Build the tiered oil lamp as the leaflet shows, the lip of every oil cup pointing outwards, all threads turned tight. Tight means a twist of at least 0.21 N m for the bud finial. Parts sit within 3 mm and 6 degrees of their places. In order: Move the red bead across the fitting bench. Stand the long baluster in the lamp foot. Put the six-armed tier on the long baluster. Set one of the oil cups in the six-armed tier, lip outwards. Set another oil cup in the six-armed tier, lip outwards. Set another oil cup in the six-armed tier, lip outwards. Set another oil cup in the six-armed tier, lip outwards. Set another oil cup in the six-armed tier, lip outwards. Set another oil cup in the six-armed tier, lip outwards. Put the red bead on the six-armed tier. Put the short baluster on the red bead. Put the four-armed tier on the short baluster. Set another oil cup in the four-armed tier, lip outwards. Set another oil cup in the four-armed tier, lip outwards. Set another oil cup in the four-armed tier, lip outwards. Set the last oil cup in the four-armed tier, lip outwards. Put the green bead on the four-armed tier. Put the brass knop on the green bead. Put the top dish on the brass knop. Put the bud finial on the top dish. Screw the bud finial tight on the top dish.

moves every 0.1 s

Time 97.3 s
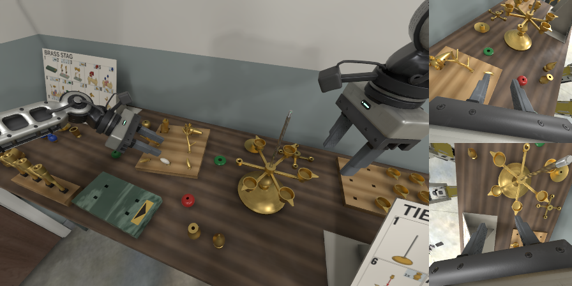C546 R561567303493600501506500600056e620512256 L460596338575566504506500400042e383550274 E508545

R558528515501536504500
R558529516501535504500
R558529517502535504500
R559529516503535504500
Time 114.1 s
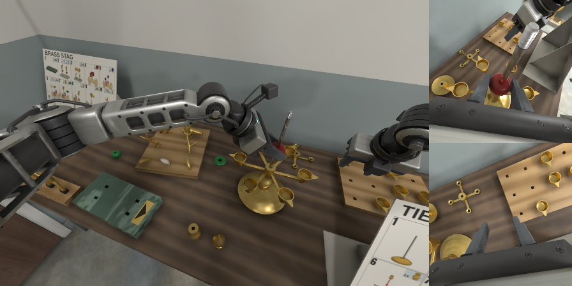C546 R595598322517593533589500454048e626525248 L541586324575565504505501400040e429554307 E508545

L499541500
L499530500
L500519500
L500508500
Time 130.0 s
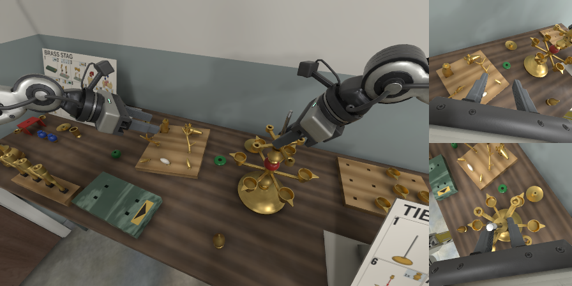C546 R538576324460586530560500580027e617516264 L459576341565564541553500416050e376537264 E508545

R500508500
R500502500
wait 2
R500501500500500500529
hold
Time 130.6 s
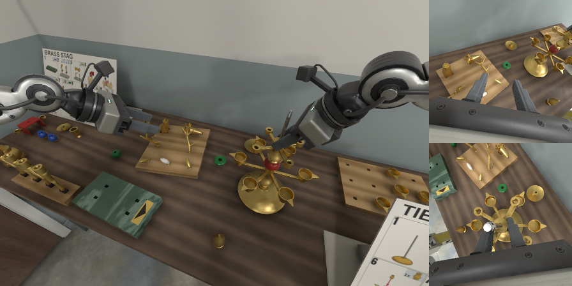C546 R538577324460586530560500580036e617517264 L459576341565564541553500416050e376537264 E508545

hold
hold
R504492497
R510478492
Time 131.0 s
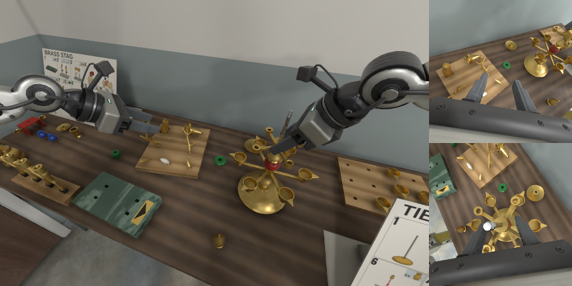C546 R539576323460586530560500580056e617517263 L459576341565564541553500416050e376537264 E508545

R522473491499504499500
R535480493498511498500
R548492498497521497500
R559504502496529497500e513503470
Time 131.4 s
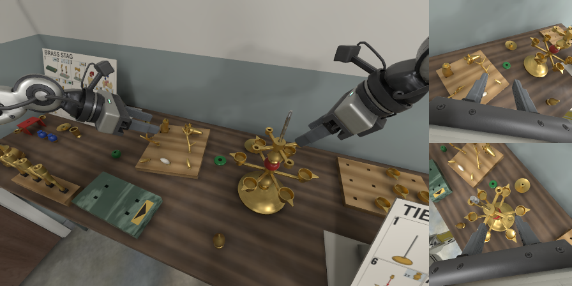C546 R553567321468588535573500568056e623516252 L459576341565564541553500415050e376537264 E508545

R565512504495534497500
R567514505494536497500
R567514504494536497500
R567515503494535498500
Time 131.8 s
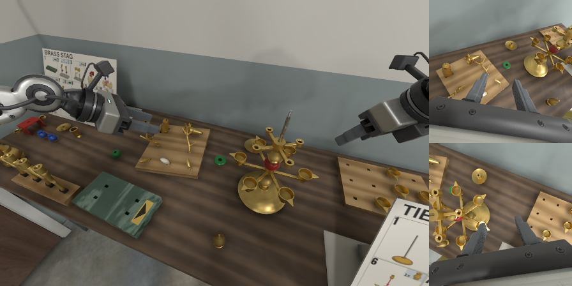C546 R582573323491592538597501522056e627520242 L459576341565564541553500415050e376537264 E508545

R566517502495534499500
R565520500495533500500e503505490
R563524498496531500500e502505493
R561526497498529500500e502507494
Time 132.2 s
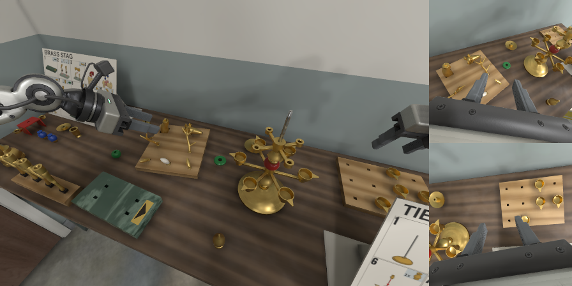C546 R610581323508595531596501473056e629523238 L459576341565564541553500416050e376537264 E508545

R559531495499527500500
R557533494500525499500
R554537493501522498500
R552539492502520498500
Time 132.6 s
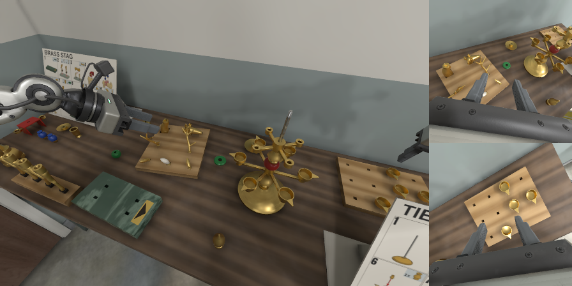C546 R635596321519595526579500439056e629527236 L459576341565564541554500416050e376537264 E508545

R551540491502519498500
R549540491502518498500
R543536492502516497500
R534529494502513497500
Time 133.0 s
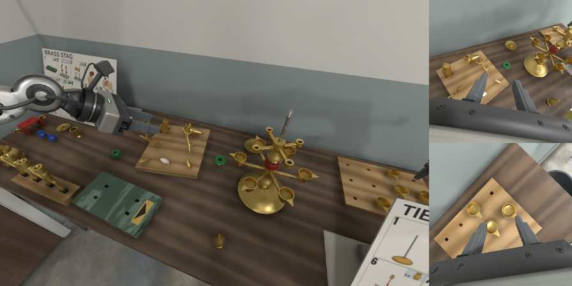C546 R656613316529593521560500420056e629531240 L459576341565564541554500416050e376537264 E508545

R522519497501508498500
R509508499
R501502500500501500500
R499500500
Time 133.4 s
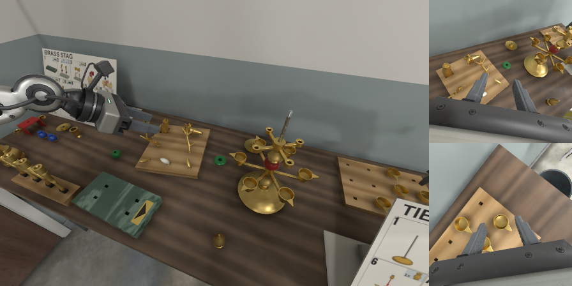C546 R662618316532593520554500416056e628533243 L459576341565564541554500416050e376537264 E508545

hold
R500505501500499500500
R501515501500498500500
R501521502500498500500
